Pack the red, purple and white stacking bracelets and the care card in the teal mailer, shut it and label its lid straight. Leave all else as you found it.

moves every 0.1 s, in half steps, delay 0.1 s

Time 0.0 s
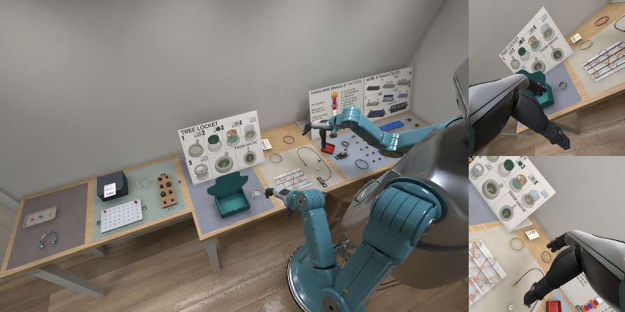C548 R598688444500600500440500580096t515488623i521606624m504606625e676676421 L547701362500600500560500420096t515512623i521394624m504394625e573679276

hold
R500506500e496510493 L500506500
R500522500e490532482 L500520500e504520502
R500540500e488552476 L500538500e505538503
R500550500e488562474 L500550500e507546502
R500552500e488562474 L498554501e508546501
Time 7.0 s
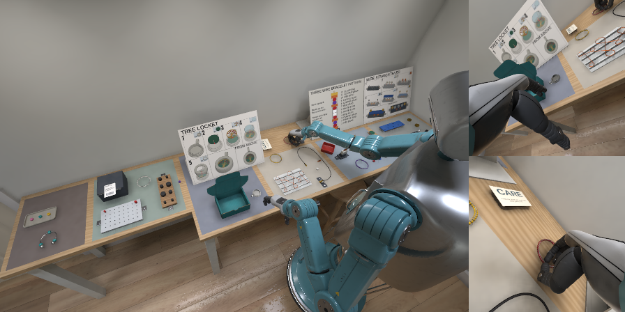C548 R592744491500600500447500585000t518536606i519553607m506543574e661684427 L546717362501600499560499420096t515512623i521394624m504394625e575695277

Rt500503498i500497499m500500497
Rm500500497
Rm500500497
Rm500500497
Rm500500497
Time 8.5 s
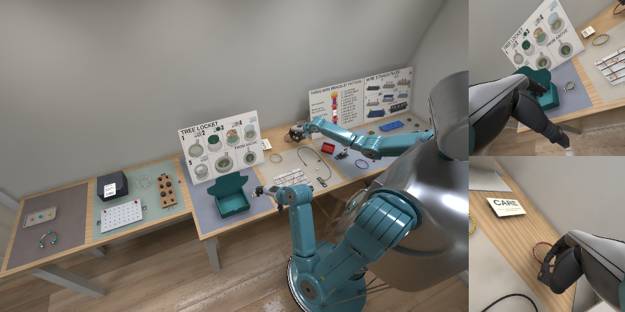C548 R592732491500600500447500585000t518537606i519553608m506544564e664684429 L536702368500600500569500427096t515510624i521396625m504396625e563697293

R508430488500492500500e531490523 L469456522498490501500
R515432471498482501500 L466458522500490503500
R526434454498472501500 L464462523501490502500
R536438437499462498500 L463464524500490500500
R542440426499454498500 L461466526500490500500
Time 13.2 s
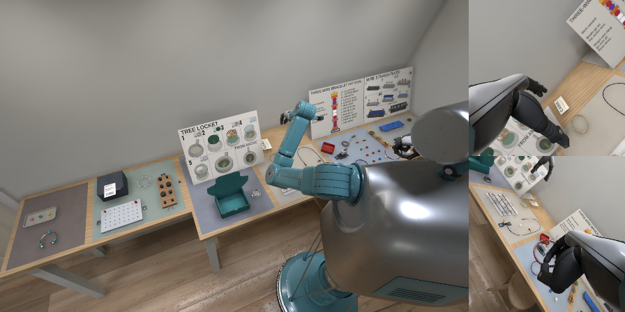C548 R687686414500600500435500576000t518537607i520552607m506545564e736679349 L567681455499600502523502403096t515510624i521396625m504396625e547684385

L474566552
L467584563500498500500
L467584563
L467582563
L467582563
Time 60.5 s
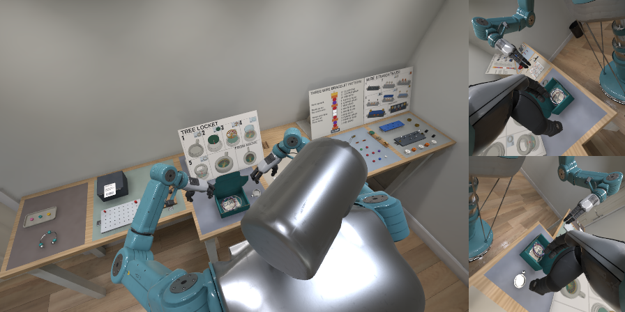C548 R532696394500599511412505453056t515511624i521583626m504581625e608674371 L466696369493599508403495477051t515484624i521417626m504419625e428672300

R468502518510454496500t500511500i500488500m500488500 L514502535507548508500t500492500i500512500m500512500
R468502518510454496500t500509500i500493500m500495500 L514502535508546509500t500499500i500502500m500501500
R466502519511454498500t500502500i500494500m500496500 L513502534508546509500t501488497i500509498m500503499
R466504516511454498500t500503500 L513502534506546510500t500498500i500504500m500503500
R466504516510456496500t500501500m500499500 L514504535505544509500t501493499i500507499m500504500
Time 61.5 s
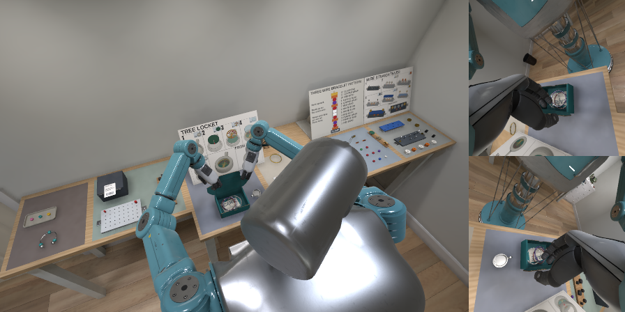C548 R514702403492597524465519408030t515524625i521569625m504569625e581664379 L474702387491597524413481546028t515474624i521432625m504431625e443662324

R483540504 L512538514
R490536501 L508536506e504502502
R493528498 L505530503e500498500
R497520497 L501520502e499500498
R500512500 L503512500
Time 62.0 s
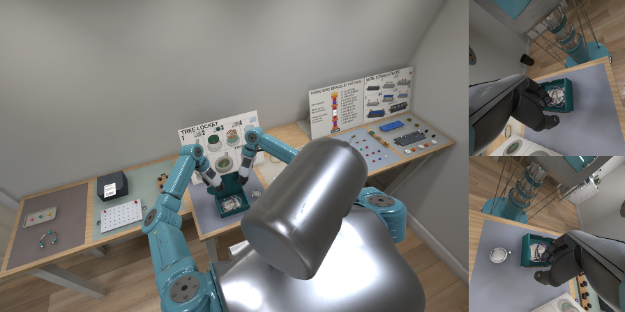C548 R512710403491597524466520408030t515525625i521569625m504569626e579666377 L476710389491597524414480547030t515476624i521431625m504431625e445663325

R500506500
R500502500
hold
hold
hold
R499500496500516503500t500506500i500496500m500494500 L502502496502484496500t500495500i500504500m500505500
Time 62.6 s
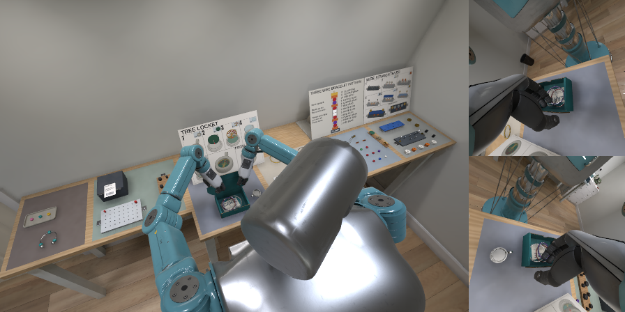C548 R512711403491597524465520408030t515525625i521569625m504569626e579666377 L476711389491597524414481547030t515476624i521431625m504431625e445663324

R498500491498530507500 L505502493502470493500
R498502489495536510500t500506500i500495500m500494500 L506504492503464492500i500505500m500505500
R499502490495538510500t500505500i500495500m500494500 L506502495503462492500t500496500i500505500m500505500
R499502490496538511500t500500499i500495500m500499499 L506504495502462490500t500501500i500505500m500505500
R499502490498538510500i500495500 L508504493504462489500i500505500m500500499
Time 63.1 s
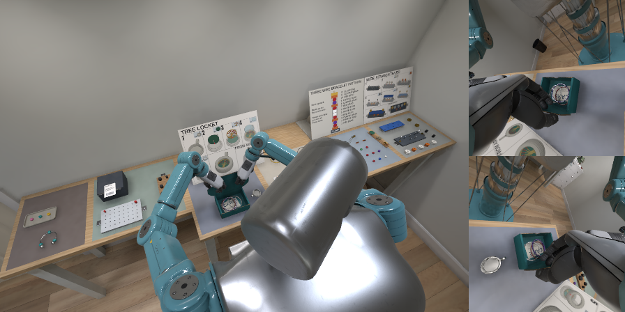C548 R511711400491597524438514423018t514530625i521562625m504563626e587673374 L478711388491597524402486517020t514472625i521438625m504437626e441669317

R496502490496538511500i500495500 L509504495505462490500i500505500
R492502491496538511500t501500500i500495500 L509504498505462490500i500505500m500499500
R492502491496536511500i500495500 L510502499504462489500i500505500
R492502491497536508500i500495500 L513502500504462489500i500505500m499499501
R492502491497538508500i500495500 L513502500503462492500i500505500
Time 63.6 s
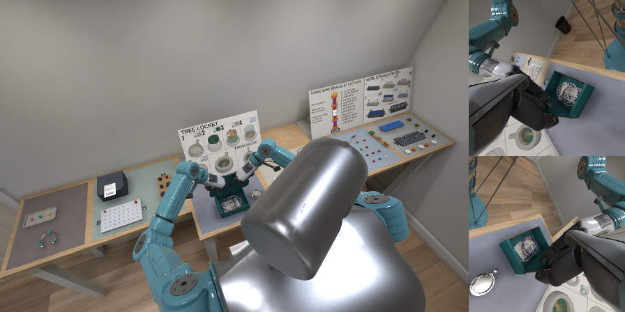C548 R510712398492597524415505448018t514526625i521554626m505563625e593679368 L480712387491597524402495482019t514475625i521445626m505437625e438676308

R492504491498534510500t502508499i500497499m500499500 L511504498506466492500t502493499i500502499m500501500
R497506487509522511500t502514497i499495497m500497499 L511506491514478498500t502487497i500504497m500503499
R501508480520508511500t503518495i499493496m500496499 L510508484522492504500t503482495i500507496m500504498
R504510478526500512500 L511510480526500509500
R506510479525498510500t501511496i500495498m500497499 L510510481525500510500t502489497i499504499m500503499
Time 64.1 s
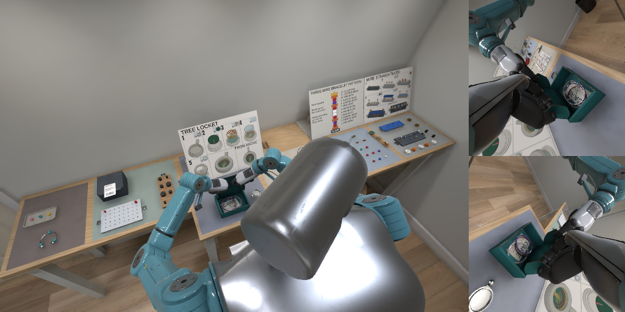C548 R510713394487592536407501464003t515536623i520548623m505559624e600685361 L483713384486592536406499466004t515465622i521452623m504441623e437682298

R501506486515500505500t501510497 L508506488515500505500
R499502493507500502500i500494498m500498500 Lt501490497i499505498
R497500500t501511497 Li500507498m500502500
Ri499493498m500498500 Lt501489497
Rt501512497 Lm500502500
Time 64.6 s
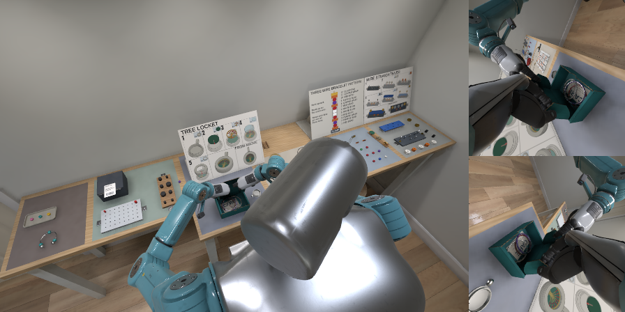C548 R510713393484589543407501464002t515536623i521548624m505556624e603687359 L483713383484589542406499466002t515465623i521452624m504444623e436684295

R499504498503498500500t501511497i499494498 L503504500501502502500t501490497
R501510489515498505500t501508497i499496498 L509510492515502505500t501492498i499504499m500500501
R502518477529500509500t501506498i500497499m500501501 L514518483529500512500t500494499i500502499m500499501
R505522472537500513500t500505499i500498499m500502501 L513522475537500515500t500495499m500498501
R506522474539498514500t500505499i500499500e534530436 L512524477539500514500t500495499i500501500
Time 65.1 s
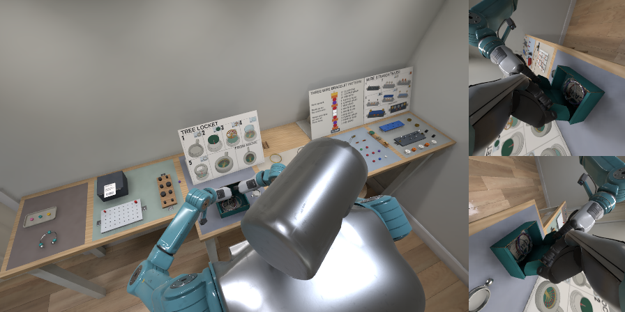C548 R510715390479579557407501464003t515534624i521548624m505556624e608691352 L485716380478579557406499466003t515466624i521452624m504444624e437687286

R507526478539498514500t500505499 L510526478539502514500t500496499
R509526479539500514500t500504499i500499500 L509526479537502515500i500501500
R513526484537500513500m500501500 L501526480537500515500t500497499i500501499m500499500
R516526488533500511500i500499499 L494526481533500514500i500500499
R513518494521500506500 L494518487521500509500
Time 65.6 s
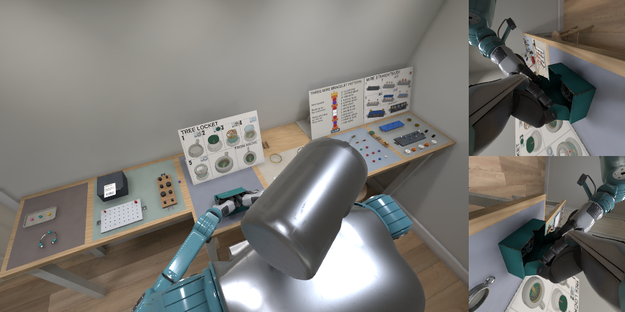C548 R513721386471554579407501464004t515534624i521548625m505558624e616696335 L486721376470553579406499466004t515466624i521452624m504442624e442694269

Ri500498499m500499500 Lt500496499i500501500m500501500
R501502502503500500500t501502500 L497502500501500502500t500498500
Lt500499500i500503499
hold
Rt500501499i500498499 L498502501
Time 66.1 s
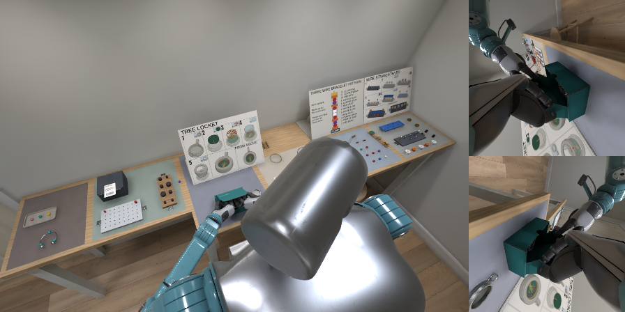C548 R514721386470550581407502464003t515535624i521549625m505557624e617697332 L486721375470550581406498466003t515465624i521450625m504443624e442694267

R501502502t500500499i500499500
Rt500499500i500501500m500501500 Li499504499
R501502502t500498500i500502500m500503500 Lt501499500
Rt500497500i500502499
Rt500496500i500503499m500504500 Li500503499
Rt500491501i501515501m500509501
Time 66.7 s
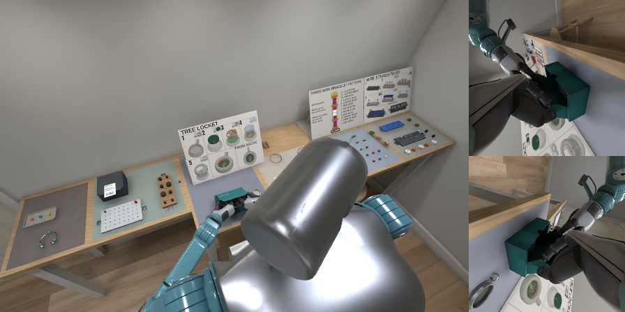C548 R514721386470550581407502464008t515533624i522552625m505560624e617697333 L486721375470550581406498466003t515465624i521451625m504443624e442694267

Rt500486501i500522500m500514501
Rt500483501i499523500m500516501 Lt501497500
Rt500482500i499520500m500517500 L500502500
Rt500489500 Li500503499m500501500
Lt501497499
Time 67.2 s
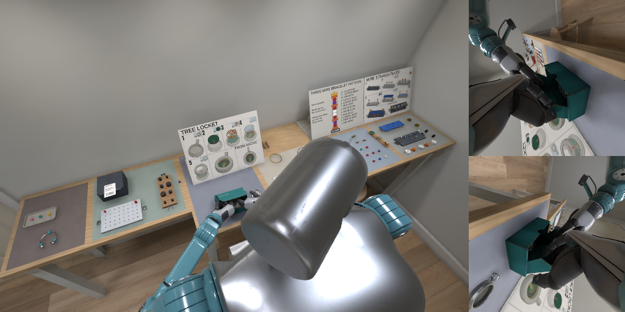C548 R514721386470550581407502464054t515512625i521581625m504581625e617696333 L485721375470550581406498466003t515465624i521451625m504443624e442694267

Ri500501500
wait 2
R501500502
R503500500
hold
R508492488
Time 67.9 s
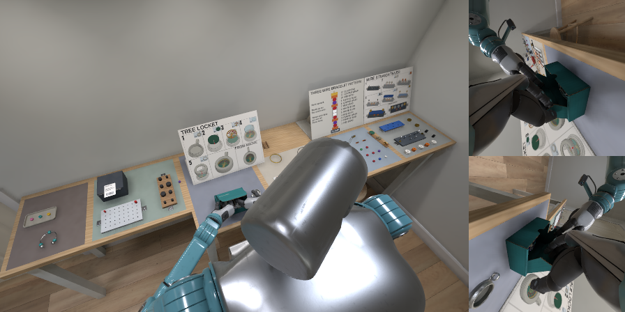C548 R514721386470550581407502464061t515509625i521584625m504585625e618696333 L486721375470550581406498466002t515465624i522452625m504444624e442694267

R515478466
R510464444493500498500
R494452429482500494500
R479446430470500489500
R476446444460500484500
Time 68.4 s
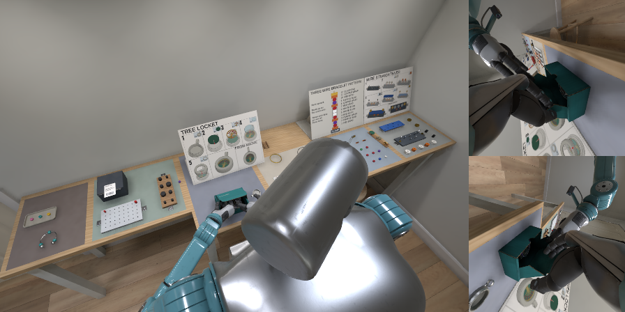C548 R515713373471558577407501464061t515509625i521584625m504585625e617698329 L486721375470550581406498466002t515465624i522452625m504444624e442694267

R479450470452500481500
R486456496443502480500e409498569
R491458513438502477500e407486576
R490462519437500476500e408476577
R488468526437500476500e424460584
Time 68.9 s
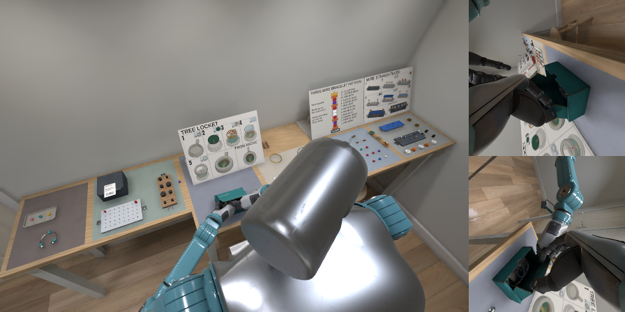C548 R512703368485590541407501464061t515509625i521584625m504585625e594696346 L485721375469550581406498466002t515465624i522452625m504444624e442694267

R486478533437500476500e443450587
R484492543438500477500e460440585
R481506551436502478500e467436578
R484510543450502482500e472448553
R493506522475502493500
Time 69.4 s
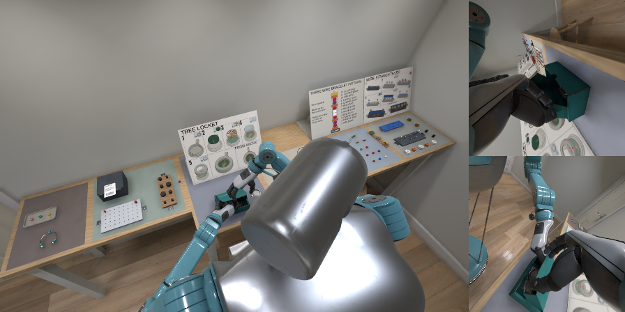C548 R508700376506599486407501464061t515509625i521584625m504585625e583682366 L486722375469550581406498466002t515465624i522452625m504444624e442694267

hold
hold
hold
hold
hold
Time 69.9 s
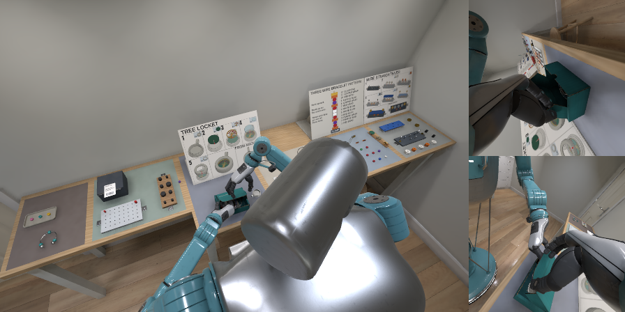C548 R508701377508598480407500464061t515509625i521584625m504585625e582681366 L485721375470550581406498466002t515465624i522452625m504444624e442694267

R500510494499502498500 Lt501498499i500502499
R501520486496506498500 L497500500t499500500i500501500
R503522485502504499500 Lt500501500i500499500m500499500
R504514489507502502500 L497500500t500502500i500498500m500498500
R502506493508500503500 L497500500t500503500i500497500m500497500
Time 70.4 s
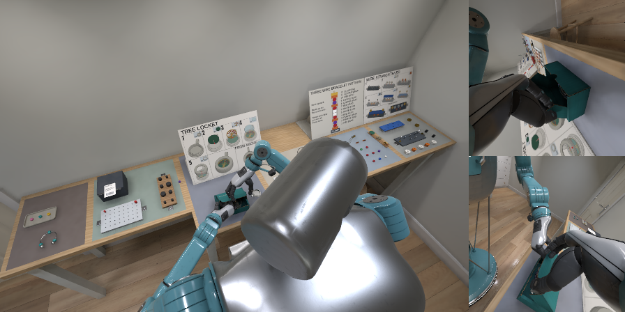C548 R508704374507598481406501467061t515509625i521584625m504585625e584684363 L485722375470550581406498466005t515467624i522451625m504443624e442694267

L499498496t500503500i500497500m500496500
L504490480t500508500i500486501m500491501
L510482462t501512500i500481501m500486501
Rm499500501 L513476454t501516500i499479500m500484501
L509476452t500517500i499479499m500483500
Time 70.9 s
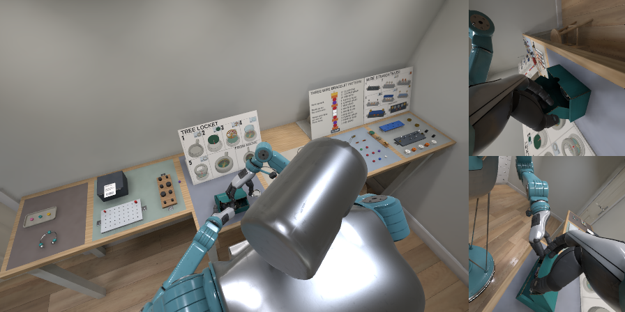C548 R509705374506598483406500467061t515509625i521584625m504585625e585684363 L487718368470550581406498466035t515479624i522431626m504428625e442693261

L479480455496500498500t500513500i500485500m500487500
L446486456492500497500t500506500i500491500m500493500
Rm500499500 L420490463489498496500
L413492472486498493500
Rm500500499 L424490510474498488500
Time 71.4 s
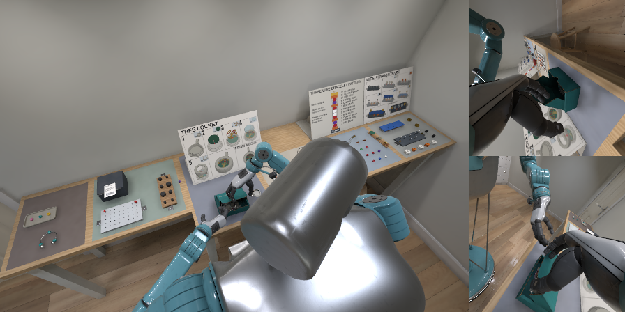C548 R509705374506598483406500467061t515509625i521584625m504584626e585684363 L473715358471557577406499465060t515491624i521416625m504416625e427681253

L443488550459496483500
L456486580448496479500e466466622
Rm501500500 L466484593445496476500e490480635
L491486590449496475500
L515496585456498480500
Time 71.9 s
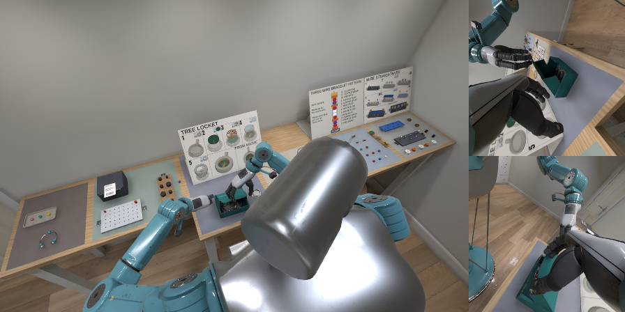C548 R508705374506598483406500467060t515509625i521584625m504584625e585684363 L462713375482588544408500462060t515491624i521416625m504416625e420672282

L547506579466498485500
L568516573474498488500
L577522568479498491500
L577524568481498493500
L575524562483498493500
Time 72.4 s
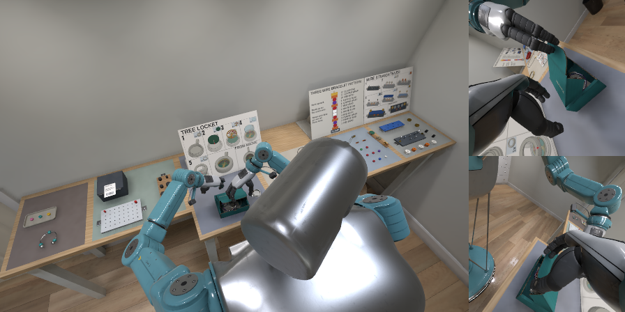C548 R509705374506598483406500467060t515509625i521584625m504584625e585684363 L479717394492598520408501461060t515491624i521416625m504416625e437673310

Rm500501501 L567526553486498493500
L549530526490498495500
L532534504
L521538490
L518536487
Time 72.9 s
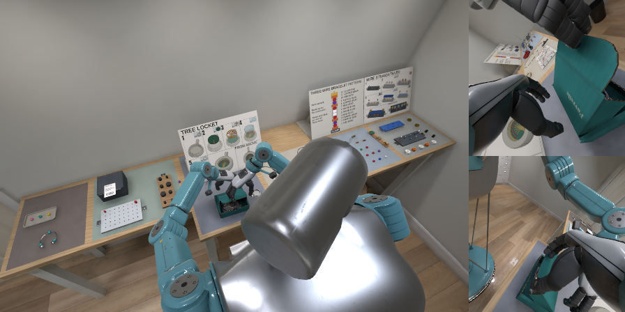C548 R509705374506598483406500467061t515509625i521584625m504585626e585684363 L491726399495599513409501460060t515491624i521416625m504416625e449674319

Rm499500500 L511524491
hold
hold
R500506497507500502500 L500500500
R500512494515500505500m501500500
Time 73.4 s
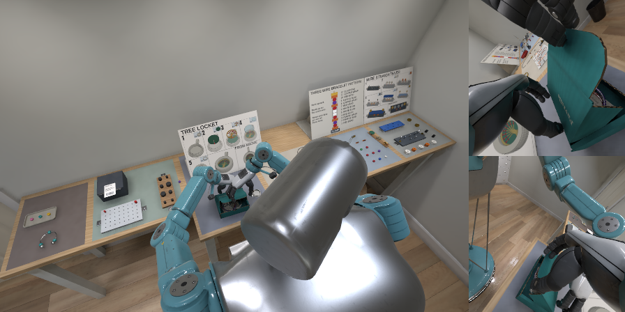C548 R508705374506599485406500467061t515509625i522584625m503584626e586685363 L493729398495599513409501460060t515491624i521416625m504416625e450675318

R501516492523500509500
R502518493528498508500
R499516498528490502500i498500500m500500499
R497512505526480496500i498500500 Lt502500500
R497510508523474496500
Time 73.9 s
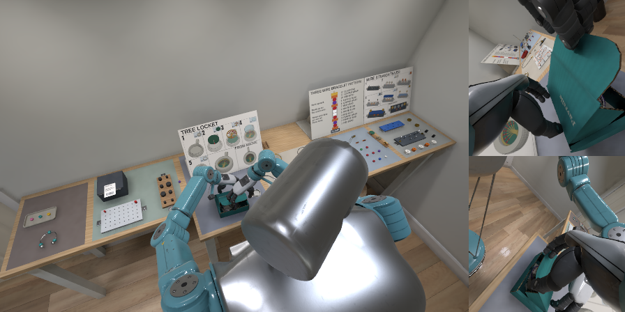C548 R508708373502600507409504459061t515509625i522584625m504584625e589686361 L493728398495599513409501460060t513491624i521416625m504416625e450675318

R498510510520470499500i497500500
R498512510518468503500 Lt503500500
R499512511517468507500m500501501
R500514513513468509500i497498500 Lt504500501
R500512513511470509500i497497500 Lt505500501
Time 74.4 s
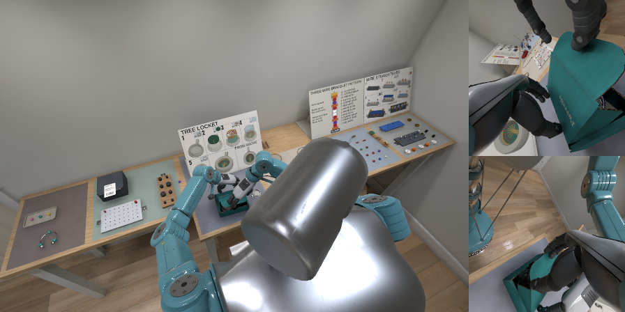C548 R508710374493598521424508435062t515509625i522587625m504584625e591685363 L492728399495599514409501460060t513490624i521416625m504416625e450675318

R499512511511470509500i497495500 Li501500500
R499512511511470509500m501501501
R499510511509470511500i498493500 Lt506500500
R498510510506472510500m501502501
R499514511499472514500i498492500 Lt506501500
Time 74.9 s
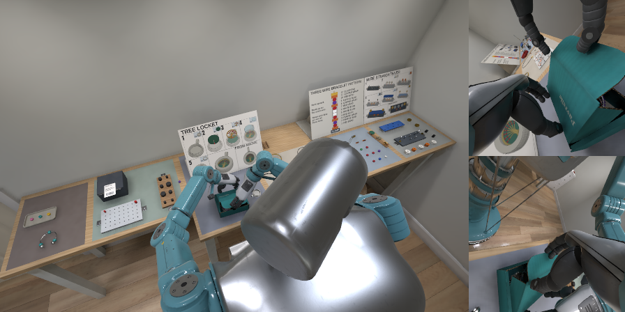C548 R507712376477595523444507417062t515509625i521588625m504583625e592683364 L492728399495599514409501460060t515490625i521416625m504416625e450675318

R498514513494472518500i499491500m500503500
R498510510495482512500i499491500
Rm500501500
Ri500497500m500499500
Ri501499500
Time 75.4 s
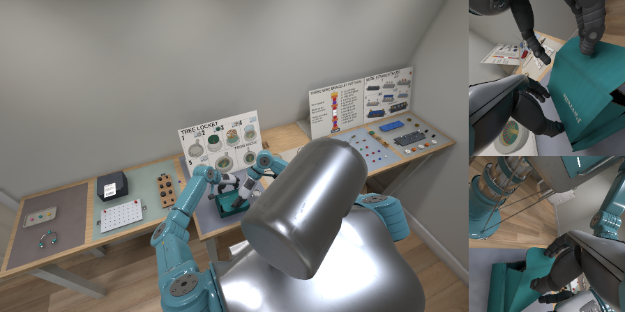C548 R506714377467593516456500410059t515509625i519579625m504585626e592683364 L493728398495599513408501460060t517491625i522416625m504416625e450675318

Ri501501500 Lt502500500
R500502503i501502500 Lt501500499
R498504504i501503500 Lt500500499
R498506504i501503500
R497506505
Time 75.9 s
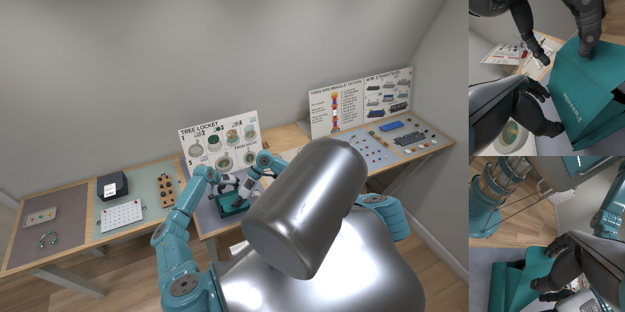C548 R506715378467593516456500410060t515509625i521582625m504585626e592683364 L493728398495599513409501460060t517491624i522416625m504416625e450675318

R498506504i501502501 Lt500499500i499500500
Lt499499501
Ri500501500
hold
hold
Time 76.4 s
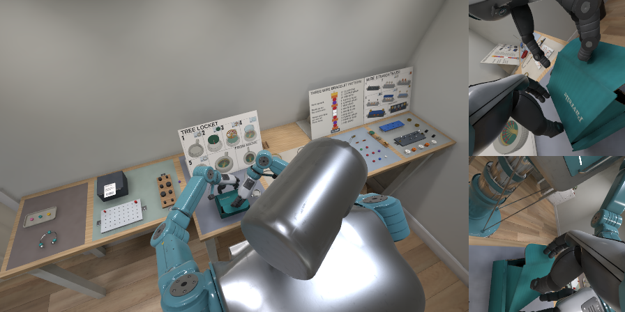C548 R506715378467593516456500410061t515509625i521584626m504585626e592683365 L493728398495599513409501460060t516491625i521416625m504416625e450675318

Lt499500500
R502496499499504498500
R502484493496510493500
R504478489495514485500
R504482489494518484500
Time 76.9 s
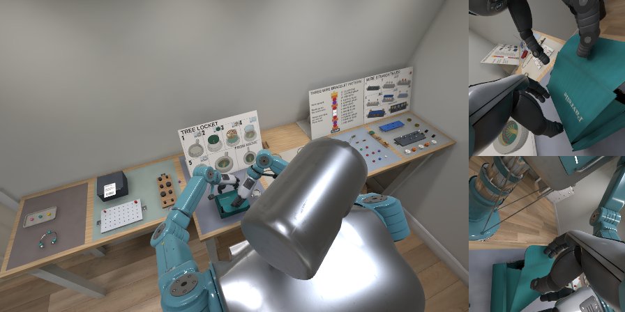C548 R507713377473595516450501413061t515509625i521584625m504585626e591683365 L493729398495599513409501460060t515490625i521416625m504416625e450676318

R504488489494518484500
R504490489494518484500
R502492490495518485500
R502494490495514488500
R502494493496510493500
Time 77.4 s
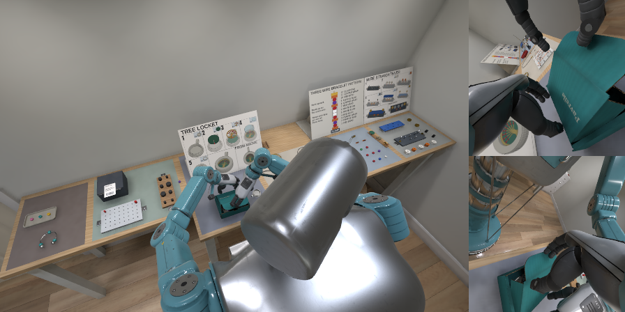C548 R508710374488598515437504422061t515509625i521584625m504585626e590682366 L493728398495599513409501460060t515490625i521416625m504416625e450676318

R500496497498506494500
hold
R500500500
hold
hold
R503502497507494508500
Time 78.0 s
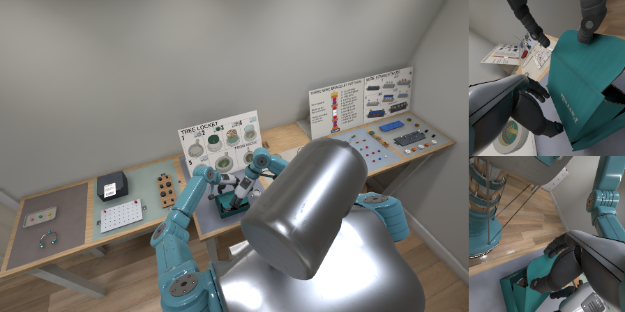C548 R508710374491599514435505424061t515509625i521584625m504585626e589682366 L493728398495599513409501460060t515490625i521416625m504416625e450676318

R503502495513490515500
R503506495523494517500
R502512496527498516500
R499514496527492516500
R497516500524482516500m499500500
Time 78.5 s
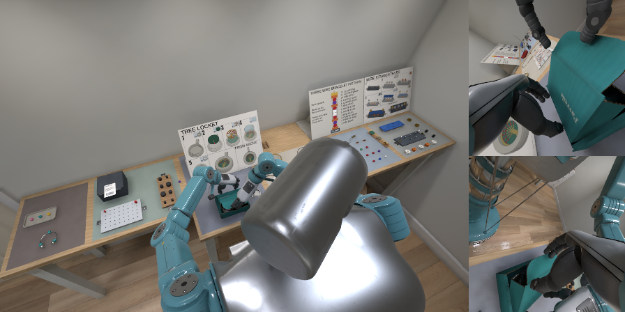C548 R508711373478593529439510422061t515509625i521585625m504584626e597685363 L493728398495599513409501460060t515490625i521416625m504416625e450676318

R497518503520474514500
R498516504517470514500e516506491
R500516506515472514500i499499500 Li501500500
R500516506510476512500 Lt501501500
R498516504511482509500i499498500m501501500
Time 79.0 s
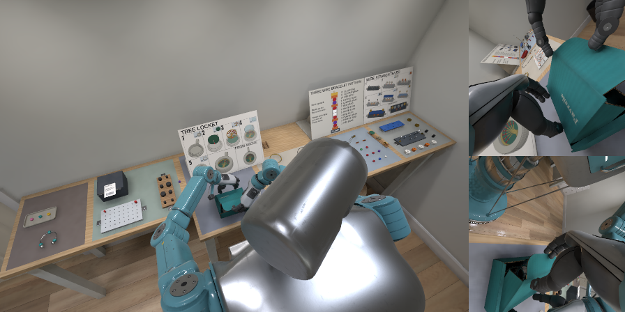C548 R507715374458583536456517412061t515509625i521586625m503584625e601686361 L493728398495599513409501460060t514490625i521416625m504416625e450676318

R497514503509488508500
R500508503507496505500i500497500
hold
Ri500496500 Lt502501500
R498500501500500500500
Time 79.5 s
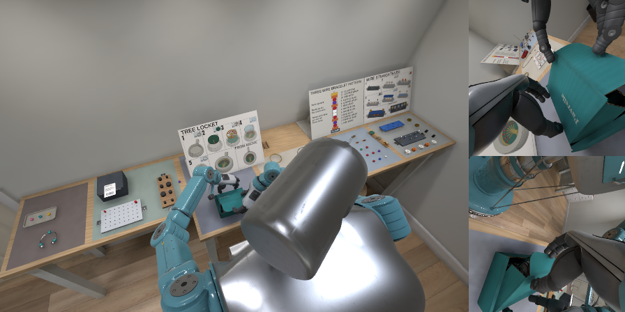C548 R507717374451579537462519410061t515509625i521585625m504584625e602686360 L493728398495599513409501459060t515491624i521416625m504416625e450676318

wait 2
R498506501506504498500i500496500
R497510500512510492500
R496510501509514489500
R494508502504516489500i499497500
R495508504501518489500
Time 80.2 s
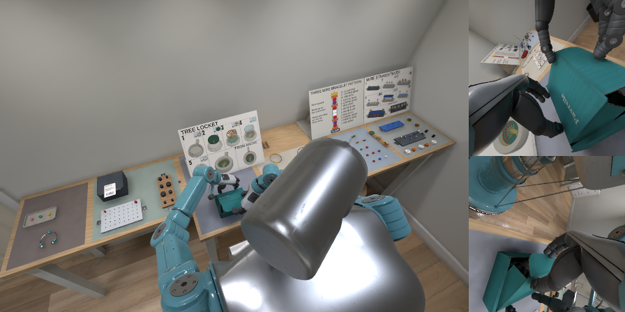C548 R506718375458579545457526414060t515509625i521583625m504585625e600687360 L493728398495599513409501460060t515491624i521416625m504416625e450675318

R495508504499518490500
R497508505496518490500i500501500
R497508505496516490500t501501500i501502500 Lt502500500
R497508505498514491500i501503500m499498500
R495508504499514493500t502501500
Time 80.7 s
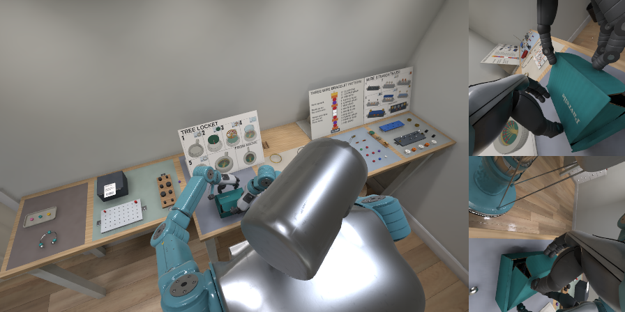C548 R506720376473583548447529420060t514509625i521583625m505586625e596688359 L493728398495599513409501460060t515491624i521416625m504416625e450675318

R497508505500510497500i500501500
R498510504502506499500m499497500 Lt502500499
R500512500t503500500
R502514496
R502516496498500501500m499497500
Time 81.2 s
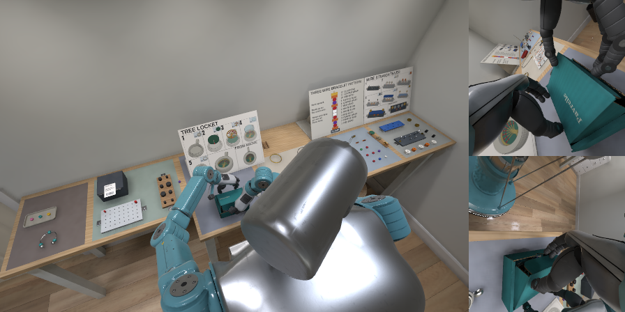C548 R506722376478584551443531424061t515509624i521584625m504585625e595688359 L493728398495599513409501460060t515491624i521416625m504416625e450676318

R503516495497498500500 Lt501500501
R503514495491494502500
R505512496483490504500m500497499
R505514496480490504500m501500500
R503514495481494503500m501501500
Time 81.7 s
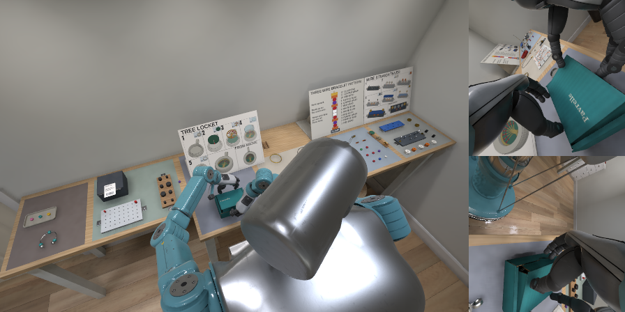C548 R507726375475587542447524419059t516509624i521584625m503582625e596688358 L493728398495599513409501460060t515491624i521416625m504416625e450676318

R502514496483496502500m501502500
R502512499483498502500
R500510500487498506500m500501500
R502510499491498511500
R503508500
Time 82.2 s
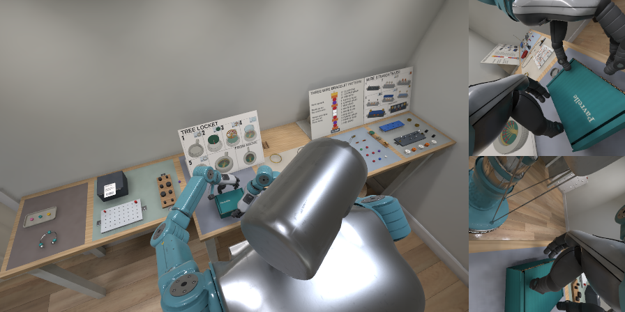C548 R507729374470591529449511415061t516508624i521584625m504584625e597689358 L493728398495599513409501460060t516491624i521416625m504416625e450676318

Rt501502500
hold
Rt501502500 Lt500500501
Lt499500500i499500500
R500498500t502503500 L495484497
R504486502 L483456493500498500500
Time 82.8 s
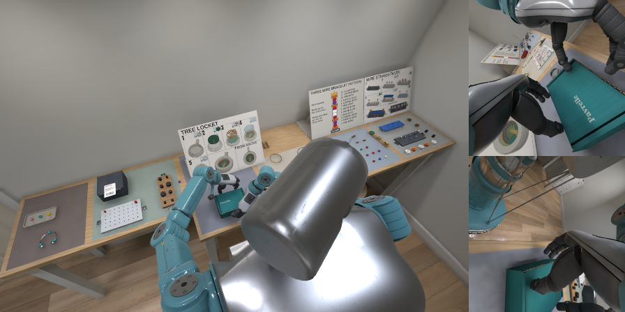C548 R507729374469591528449509415060t515509624i521584625m504584625e597689358 L492727398495599513409501460060t515491625i521416625m504416625e449675318

R505472503 L463444485503492497500
R507466502498500501500t499499500 L438454469509484495500i501500500
R508466503497504500500 L417472456513476491500
R508470506496508498500 L406480449515472490500
R509472508495512497500 L405482448515470490500
